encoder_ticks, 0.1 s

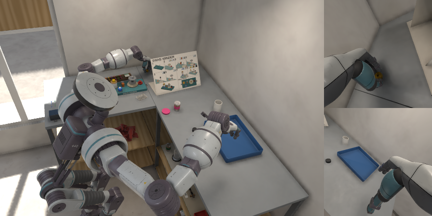R joints 36 109 20 108 99 -67 25, 662 -495 314, 0 0 -100, 100 0 0, 119, tips 21 -14 152, 30 130 154, 6 130 155. L joints 110 65 -65 70 66 -62 23, 883 660 41, 0 0 -100, -95 -30 0, 22, tips 22 -37 153, 33 -79 155, 9 -78 154. Torso joints 266. Base. Camera -203 -1094 1387, 44 61 -66, 83 -56 4
2458,3285,2272,3277,3172,1284,2338,119,21,-14,152,30,130,154,6,130,155,3297,2792,1308,2850,2804,1342,2314,22,22,-37,153,33,-79,155,9,-78,154,266,0,0,2048

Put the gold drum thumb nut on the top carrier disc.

2459,3285,2272,3278,3171,1284,2338,119,21,-14,152,30,130,154,6,130,155,3328,2816,1299,2899,2796,1305,2362,6,22,-46,151,33,-75,153,9,-73,152,266,0,0,2048
